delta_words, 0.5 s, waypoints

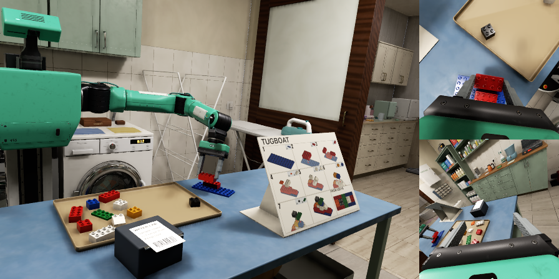R -544 203 678, 89 27 -37, -44 33 -83, 110. L 24 358 1112, -15 93 -34, -90 1 43, 63. Base. Camera 431, 2 20 98, 100 -8 0

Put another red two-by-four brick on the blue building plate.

R right 0 L right 6 down 14 away 14 tipaway 1 ccw 1 close 10 B500500500
